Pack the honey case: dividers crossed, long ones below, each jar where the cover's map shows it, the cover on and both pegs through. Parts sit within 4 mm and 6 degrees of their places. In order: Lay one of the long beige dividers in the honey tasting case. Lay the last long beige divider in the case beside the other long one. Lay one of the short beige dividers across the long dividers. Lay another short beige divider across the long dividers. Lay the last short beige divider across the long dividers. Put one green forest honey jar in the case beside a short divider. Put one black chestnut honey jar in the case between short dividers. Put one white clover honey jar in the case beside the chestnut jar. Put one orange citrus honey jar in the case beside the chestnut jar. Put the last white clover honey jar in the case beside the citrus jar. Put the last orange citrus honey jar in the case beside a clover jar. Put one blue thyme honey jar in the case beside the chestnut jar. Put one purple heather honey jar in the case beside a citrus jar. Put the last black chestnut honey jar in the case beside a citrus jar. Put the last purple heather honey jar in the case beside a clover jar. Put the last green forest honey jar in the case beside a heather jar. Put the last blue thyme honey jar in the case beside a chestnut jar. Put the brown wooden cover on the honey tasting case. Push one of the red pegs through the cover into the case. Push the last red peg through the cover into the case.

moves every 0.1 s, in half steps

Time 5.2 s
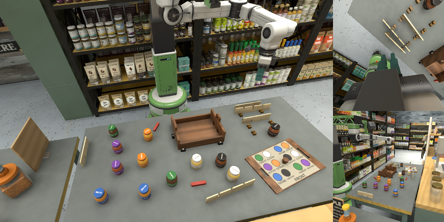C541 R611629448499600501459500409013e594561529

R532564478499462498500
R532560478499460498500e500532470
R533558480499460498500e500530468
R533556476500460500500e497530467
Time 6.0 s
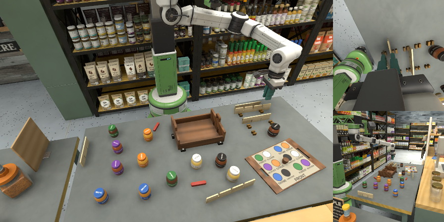C541 R624652439500600500509500400013e593576514

R512528493
R505514496500498500500
hold
hold
R498500501
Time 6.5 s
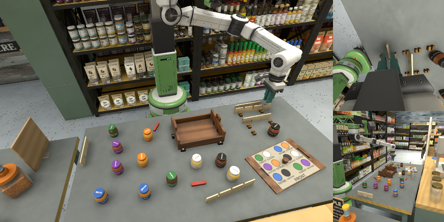C541 R625656438500600500513500401013e592578511

hold
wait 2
R500510500
R500524500
R500538500
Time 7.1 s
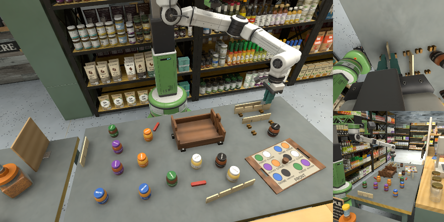C541 R625658438500600500513500401013e592580511

R500540500500500500486
R500534500
R500522500
R500510500
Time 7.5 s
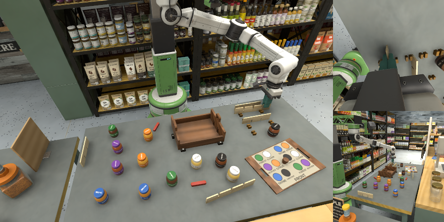C541 R626665438500600500513500401004e591584509

hold
hold
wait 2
R500492500e502486506
R498476501
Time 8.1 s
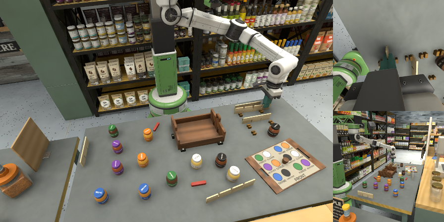C541 R625665438500600500513500401003e591583509

R497450499
R488434496
R464424487
R437422478
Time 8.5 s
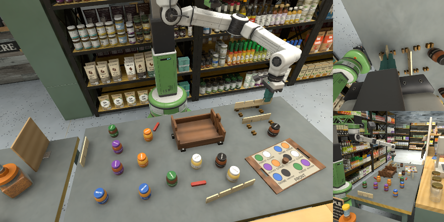C541 R622653437500600500513500401003e593577512

R415432472500500500500e507458508
R405446468
R397458464501498502500
R394466463e498510479
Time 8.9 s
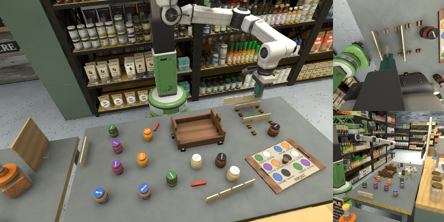C541 R603641430500600500513500401003e594570512

R394470463e496516476
R393472462500498500500e496508465
R392472462e496496454
R392476462e495492446
